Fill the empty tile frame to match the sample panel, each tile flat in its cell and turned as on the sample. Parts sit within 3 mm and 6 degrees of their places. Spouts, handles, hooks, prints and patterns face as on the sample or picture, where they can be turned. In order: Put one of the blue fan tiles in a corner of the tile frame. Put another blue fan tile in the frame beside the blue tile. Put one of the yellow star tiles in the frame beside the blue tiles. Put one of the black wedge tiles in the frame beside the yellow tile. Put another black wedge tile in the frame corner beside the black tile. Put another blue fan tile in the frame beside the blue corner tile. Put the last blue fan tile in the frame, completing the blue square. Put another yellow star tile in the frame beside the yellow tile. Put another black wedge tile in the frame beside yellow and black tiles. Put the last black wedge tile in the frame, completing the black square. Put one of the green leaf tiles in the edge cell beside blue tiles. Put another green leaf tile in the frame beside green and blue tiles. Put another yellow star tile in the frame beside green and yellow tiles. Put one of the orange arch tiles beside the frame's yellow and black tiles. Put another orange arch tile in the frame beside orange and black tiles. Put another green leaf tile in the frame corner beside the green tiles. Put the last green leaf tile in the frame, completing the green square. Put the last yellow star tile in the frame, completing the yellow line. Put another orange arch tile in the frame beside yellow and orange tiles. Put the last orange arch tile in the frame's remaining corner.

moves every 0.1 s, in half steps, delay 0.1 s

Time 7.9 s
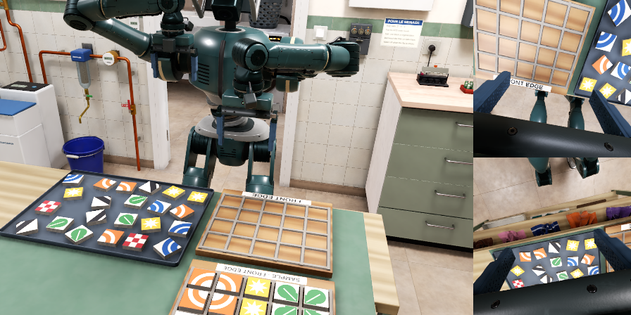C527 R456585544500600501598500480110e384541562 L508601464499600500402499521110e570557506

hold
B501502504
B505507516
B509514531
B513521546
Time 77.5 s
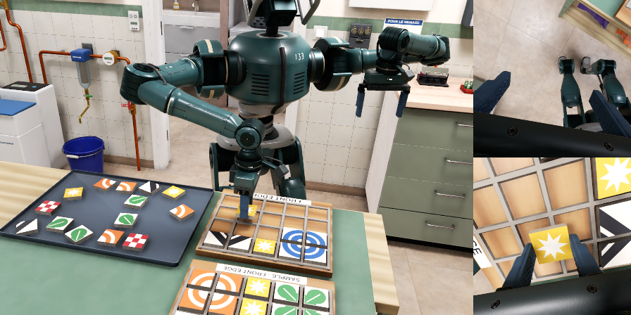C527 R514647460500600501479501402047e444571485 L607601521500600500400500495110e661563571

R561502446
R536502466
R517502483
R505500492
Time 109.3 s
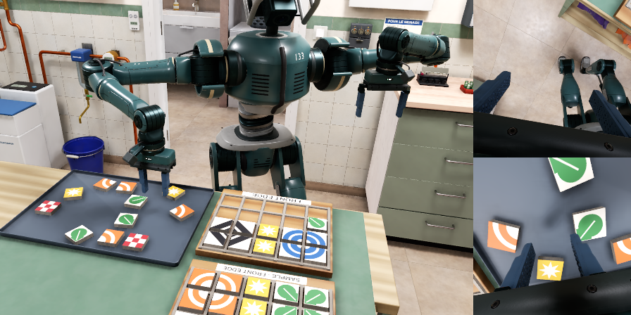C527 R445647482501600500403501524050e400583542 L607601521500600500400500495110e661563571

R437500514
R462500509
R484502503
R494500500
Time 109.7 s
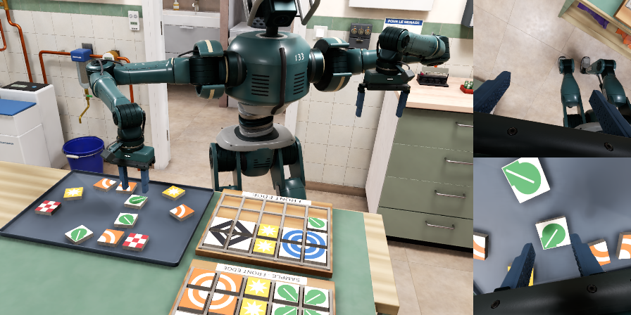C527 R435647484500600500403500524050e399585550 L607601521500600500400500495110e661563571

hold
hold
hold
R502510500500498500508
R502518500
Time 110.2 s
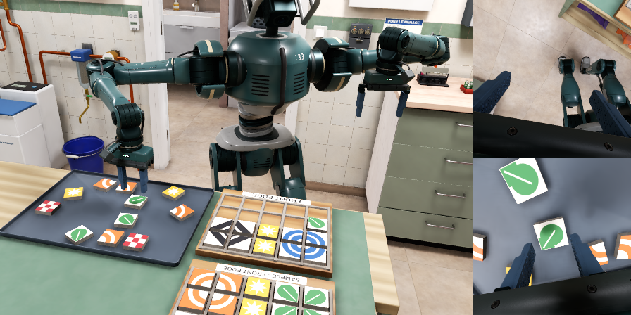C527 R435647484500600500403500524050e399585550 L607601521500600500400500495110e661563571

R500528502
R500534502
R500532502
R500528500500498500500
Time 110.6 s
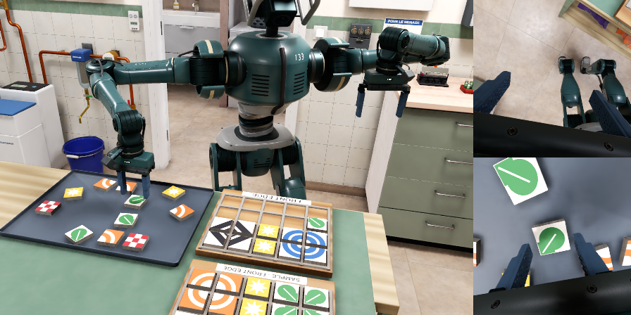C527 R435653484500600500403500524058e399584549 L607601521500600500400500495110e661563571

R500520500
R500514500
hold
hold
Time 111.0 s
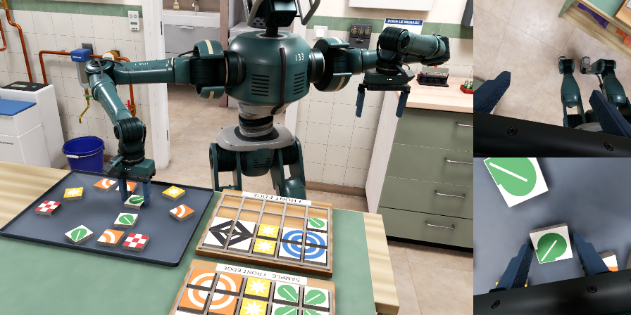C527 R435657484500600500403500523058e399584548 L607601521500600500400500495110e661563571

hold
R500500500500500500480
hold
hold
hold
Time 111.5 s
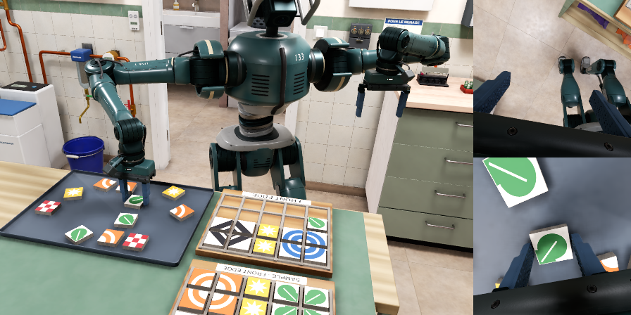C527 R435657484500600500403500523048e399584548 L607601521500600500400500495110e661563571

hold
hold
R500498500
R500494500
R500484500
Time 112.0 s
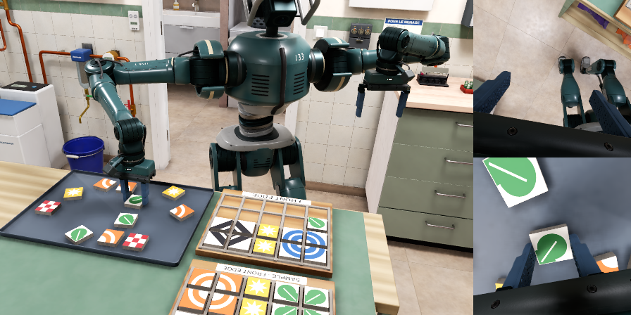C527 R435657484500600500403500523047e399584548 L607601521500600500400500495110e661563571

R500472500
R512464497
R530460492
R557466486
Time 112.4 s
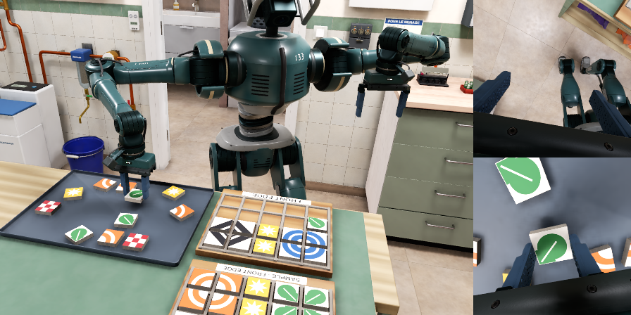C527 R438650484500600500403500523047e399584547 L607601521500600500400500495110e661563571

R587478480
R611490475
R622496472
R628498471498498500500e548472379 Le500498500
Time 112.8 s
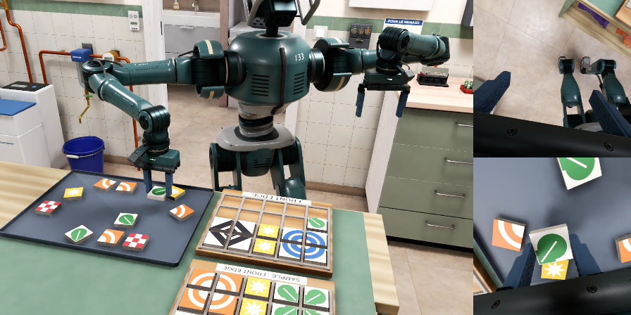C527 R459647479500600501403499523047e404581528 L607601521500600500400500495110e661563571

R628500471e562468378
R628498471
R628500471500498498500
R628500471
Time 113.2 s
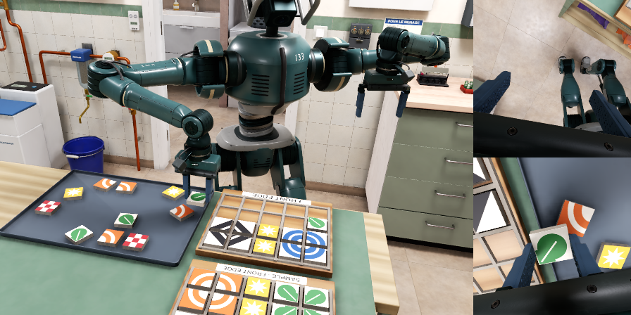C527 R486647474499600500402499521047e419575502 L607601521500600500400500495110e661563571

R628498471
R629498473e609486423
R629500473500498498500
R626500471
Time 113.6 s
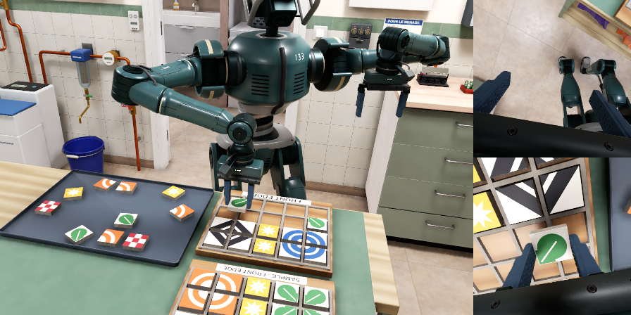C527 R513647468499600500402499521047e443573485 L607601521500600500400500495110e661563571

R629502473
R617502476
R599500479
R569500483
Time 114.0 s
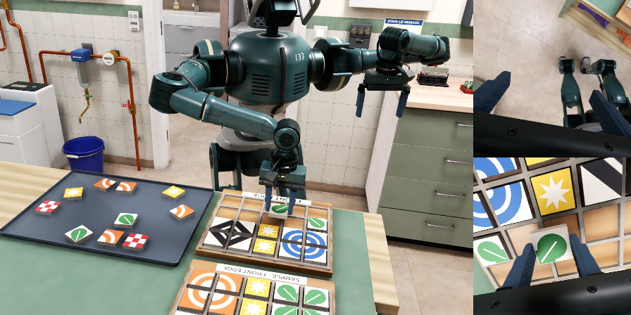C527 R538647463500600501402499520047e467575478 L607601521500600500400500495110e661563571

R539500489
R516500495
hold
hold
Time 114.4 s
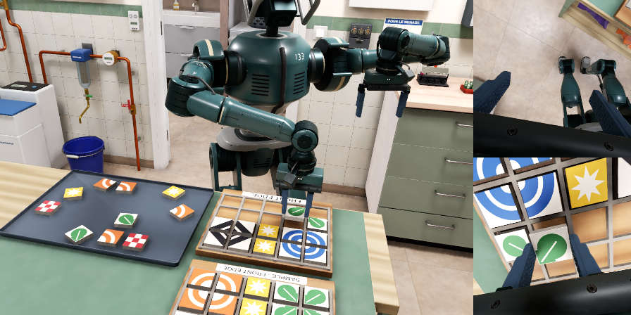C527 R544647462500600500402500520047e472576477 L607601521500600500400500495110e661563571

R498500498500498500500
hold
R500500500
R500506500
R498516500
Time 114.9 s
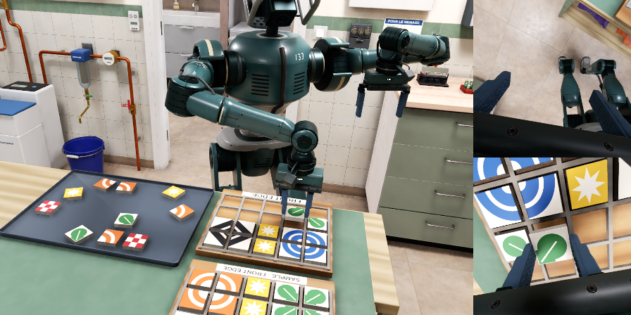C527 R543648462500600500402500519047e472576477 L607601521500600500400500495110e661563571

R498524500
R498526500
R500522500
R500516500
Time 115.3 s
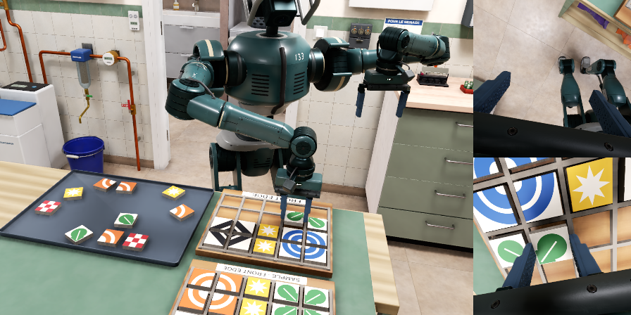C527 R543652462500600500402500519047e472578477 L607601521500600500400500495110e661563571

R500508500
hold
hold
R500502500500500500510
R500502500500500500503
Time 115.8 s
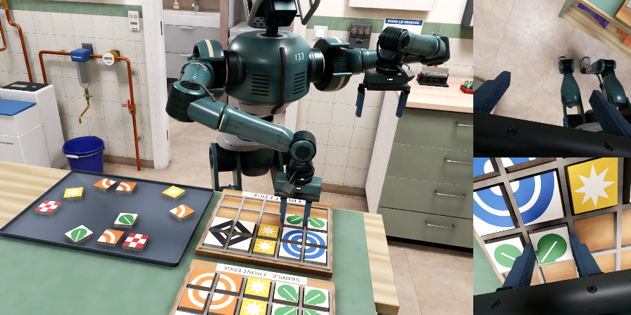C527 R543654462500600500402500519047e472579477 L607601521500600500400500495110e661563571

R500500500
R500494500
R500488500
R500480500
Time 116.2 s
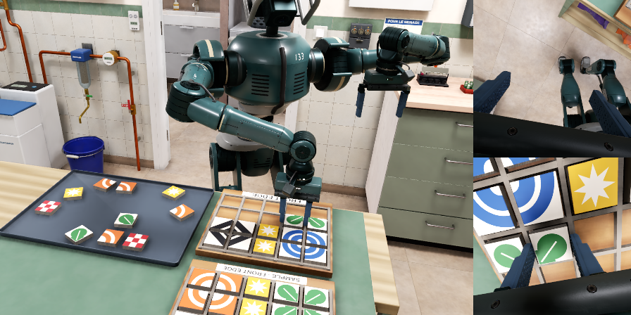C527 R543653462500600500402500519050e472578477 L607601521500600500400500495110e661563571

R490474503500498500500
R472472506e468474504
R445476510500496500500
R417484516500492500500
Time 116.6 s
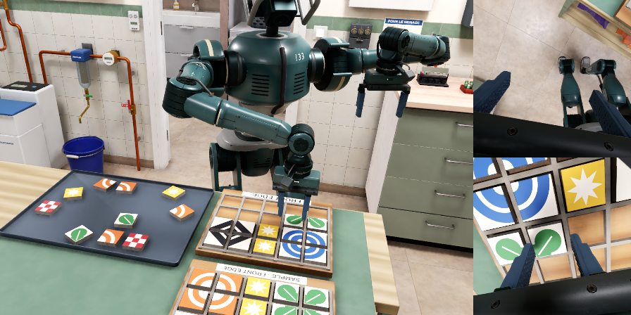C527 R539648463500600500402500518050e466574478 L607601521500600500400500495110e661563571

R395494521500490500500
R383498524500492500500
R379500524500492502500
R377500524502490502500
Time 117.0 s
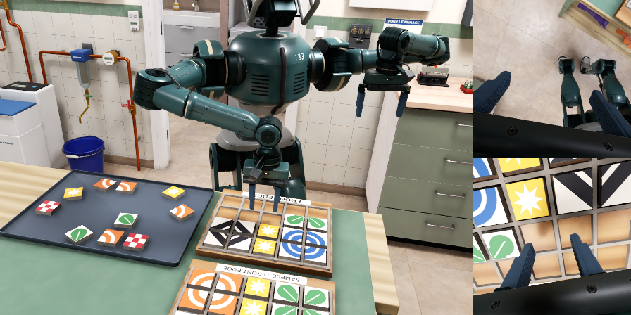C527 R517646467501600500401501512050e442573485 L607601521500600500400500495110e661563571

R377502524502488502500
R379500524500490500500
R377500524500490500500e406506587
R375500526502490502500
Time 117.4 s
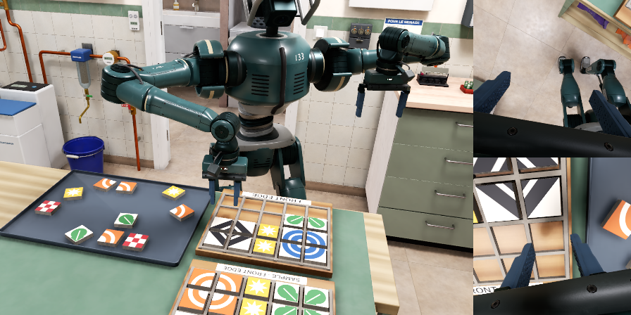C527 R491646472501600500400501504050e420575502 L607601521500600500400500495110e661563571

R377500524502490502500
R375502526500490502500
R377502526500490502500
R379500526500492502500
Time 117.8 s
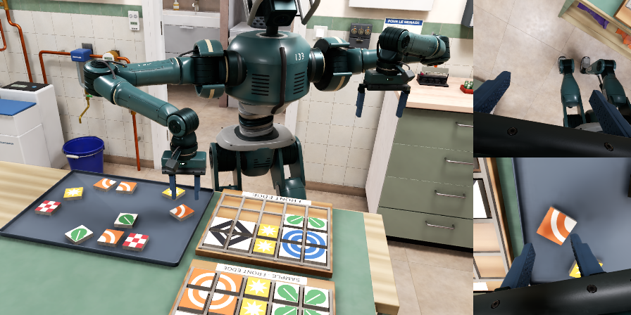C527 R465647477500600500400500497050e404580525 L607601521500600500400500495110e661563571

R377500526502492500500
R377500524502490500500e479528604
R377500526500490502500e488528595
R377502526500490502500e494524589
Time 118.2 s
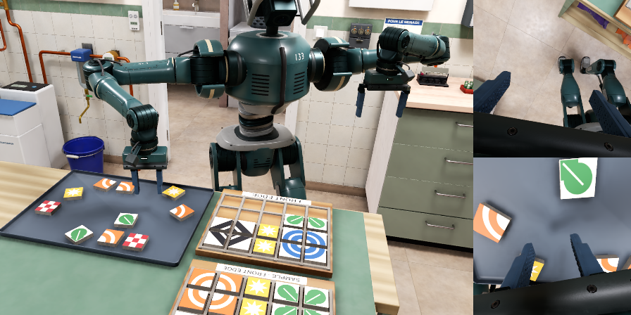C527 R439647482501600500401501490050e399585548 L607601521500600500400500495110e661563571

R377502526500490500500e499516578
R377500526502488500500e502512564
R381500526502488502500e503508550
R381500526500490502500e505506538
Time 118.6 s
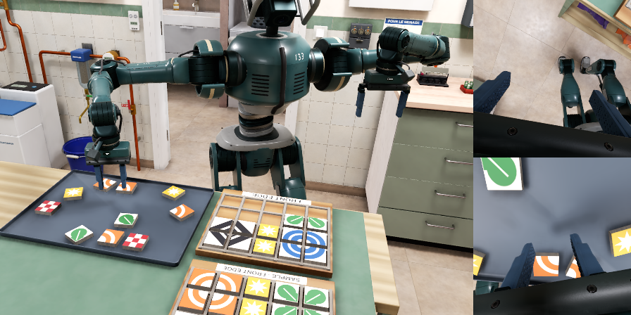C527 R413647487501600500402501482050e399588562 L607601521500600500400500495110e661563571

R391500523500492500500e504504528
R407500520500492500500e503504518
R435500512500494502500
R460500507500496502500
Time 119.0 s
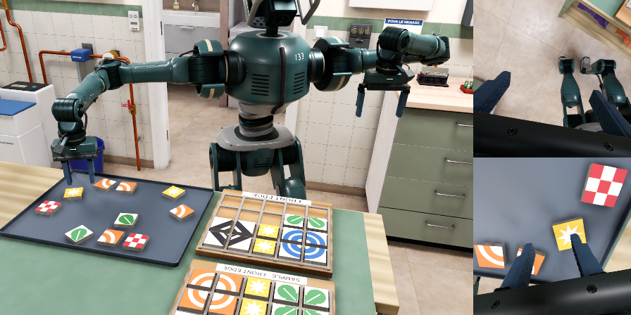C527 R391647492501600500403501477050e400589566 L607601521500600500400500495110e661563571

R484500501
R496500500
hold
R500500500
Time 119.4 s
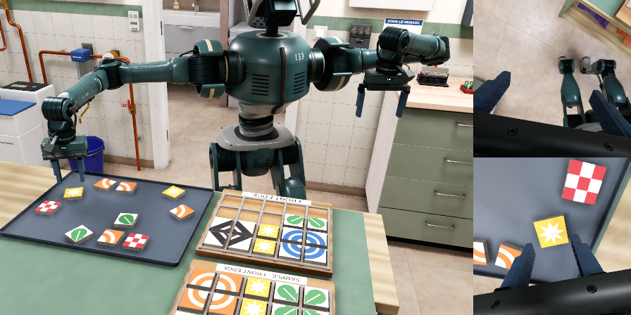C527 R388647492500600500403500475050e400589566 L607601521500600500400500495110e661563571

hold
R500504498500500500508
R502514498
R502524498
R500532498
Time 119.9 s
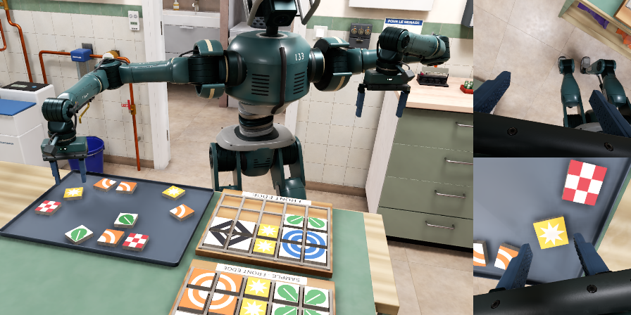C527 R388649492500600500403500475058e400589566 L607601521500600500400500495110e661563571

R500534498
R500530498
R500524500
R500518500
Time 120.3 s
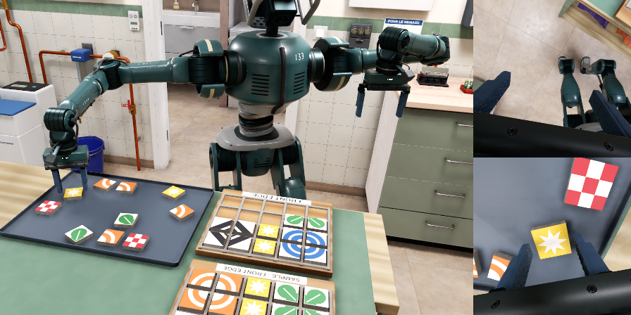C527 R388655491500600500403500475058e400588565 L607601521500600500400500495110e661563571

R500510500e500506498
R500504500e500506498
Re500504500
hold
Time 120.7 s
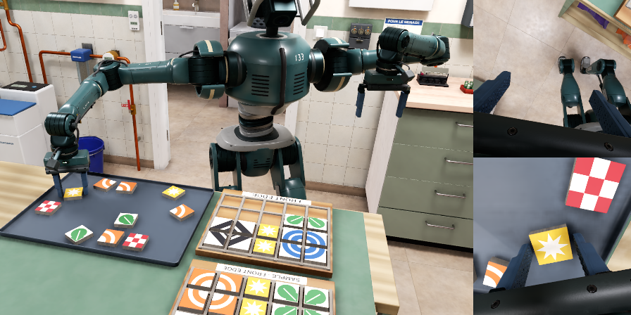C527 R388657491500600500403500475058e400589564 L607601521500600500400500495110e661563571

hold
R500500500500498500480
hold
R500500500500500500500
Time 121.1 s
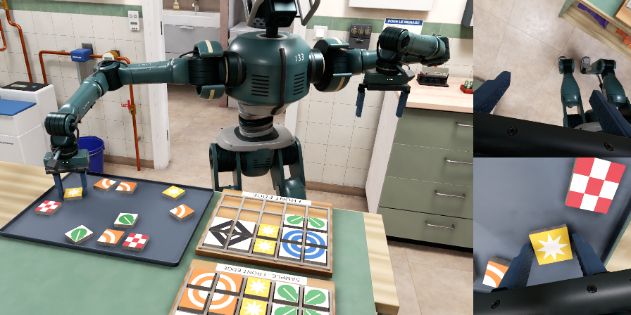C527 R388657491500600500403500475048e400589564 L607601521500600500400500495110e661563571

hold
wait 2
R500498500
R500494500
R500484500
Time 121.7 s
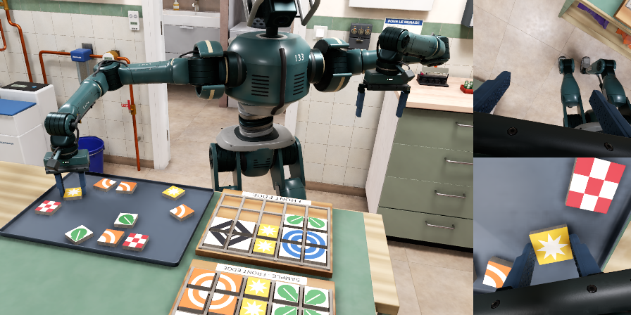C527 R388657491500600500403500475047e400589565 L607601521500600500400500495110e661563571

R502470500
R512462497500498500500
R528460494500494500500
R551468489500488500500e500500496
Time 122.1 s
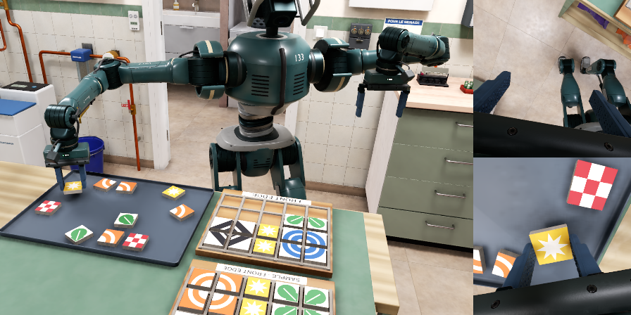C527 R391650491500600500404500473047e400588565 L607601521500600500400500495110e661563571

R581478483500482500500e499502490
R603488477500476500500e498502476
R615496476500474500500
R619500476500472500500
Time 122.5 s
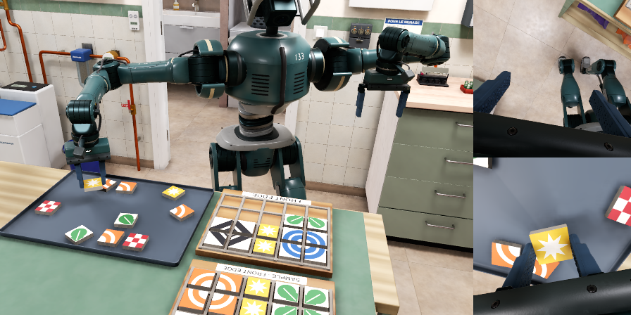C527 R411646487499600500409499458047e399588561 L607601521500600500400500495110e661563571

R621500476500472498500
R621500474500472498500e499488432
R621500474500472498500e505488420
R619500474500472500500e510482409
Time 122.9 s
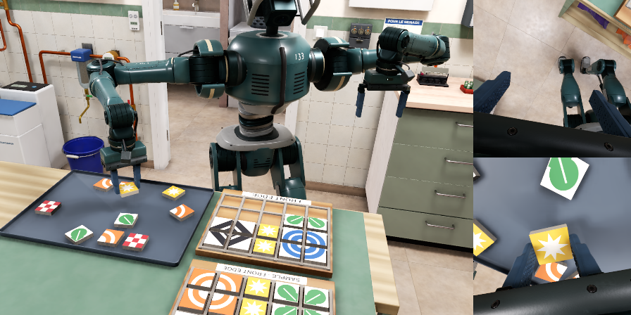C527 R436647482500600500420500440047e399585547 L607601521500600500400500495110e661563571

R623498474500472500500e517476399
R623500474500472498500
R623498474500472498500
R619500474500474498500
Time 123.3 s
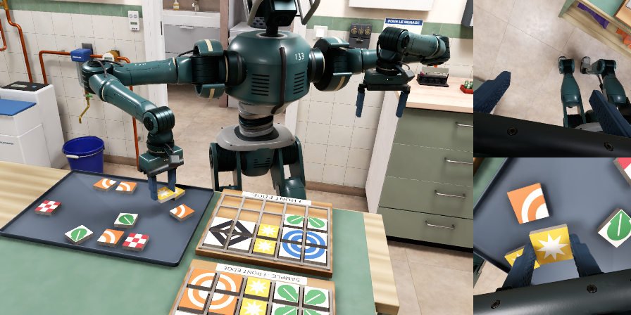C527 R459647478500600500432500427047e403581530 L607601521500600500400500495110e661563571

R621500474498474498500
R621498474498472500500
R621498476500472500500e582478400
R621498476500472498500e594480407
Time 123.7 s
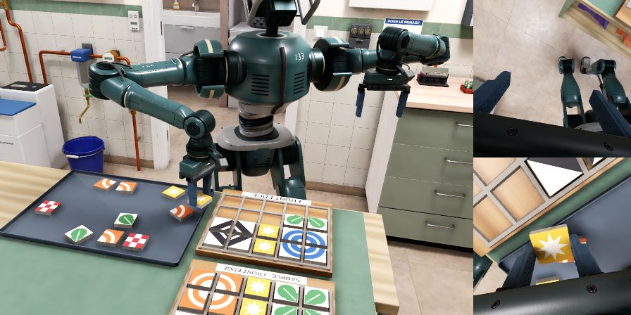C527 R488647472499600500451500413047e421575501 L607601521500600500400500495110e661563571

R621498476500474498500
R619500476500474500500
R621502476498472500500
R611502479500474498500
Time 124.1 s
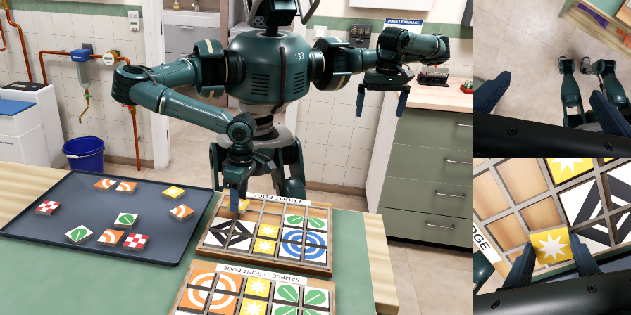C527 R513647467499600500469500405047e443573485 L607601521500600500400500495110e661563571

R593502484500478498500
R565502486500484498500
R536500492498492500500
R514500497
